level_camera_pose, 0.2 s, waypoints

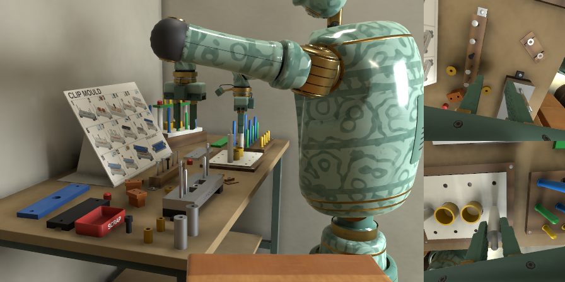R 107 275 1541, 0 100 0, 13 0 99, 19. L -75 208 1228, 0 100 1, 95 1 -31, 34. Base. Camera 1198, 0 20 98, 100 -1 0
R527569635500600500513500599019 L481552557500600501595501469034 B500500500

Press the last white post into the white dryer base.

R527573635500600501512499599000 L481552557500600502595500469034
